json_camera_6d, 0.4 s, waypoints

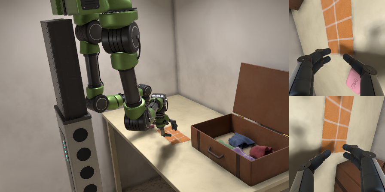R 161 210 1697, 54 59 60, 56 -78 27, 30, tips 0 -24 146, 12 23 147, -12 23 147. L 95 162 1864, 67 68 30, -73 67 12, 30, tips 0 24 145, 12 -23 147, -12 -23 147. Base. Camera 815, -9 -95 -31
{"right": {"position": [0.161, 0.210, 1.697], "rotation": [-0.631, -0.186, 0.753, 0.557, -0.785, 0.272], "gripper": 0.030, "thumb": [0.000, -0.024, 0.146], "index": [0.012, 0.023, 0.147], "middle": [-0.012, 0.023, 0.147]}, "left": {"position": [0.095, 0.162, 1.864], "rotation": [0.125, 0.301, -0.945, -0.730, 0.673, 0.118], "gripper": 0.030, "thumb": [0.000, 0.024, 0.145], "index": [0.012, -0.023, 0.147], "middle": [-0.012, -0.023, 0.147]}, "base": [0.000, 0.000, 0.000]}

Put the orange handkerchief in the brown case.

{"right": {"position": [0.166, 0.211, 1.701], "rotation": [-0.630, -0.188, 0.753, 0.561, -0.781, 0.274], "gripper": 0.030, "thumb": [0.000, -0.024, 0.146], "index": [0.012, 0.023, 0.147], "middle": [-0.012, 0.024, 0.146]}, "left": {"position": [0.101, 0.164, 1.867], "rotation": [0.125, 0.300, -0.946, -0.734, 0.669, 0.116], "gripper": 0.031, "thumb": [0.000, 0.025, 0.146], "index": [0.012, -0.023, 0.147], "middle": [-0.012, -0.023, 0.147]}, "base": [0.001, 0.000, 0.000]}
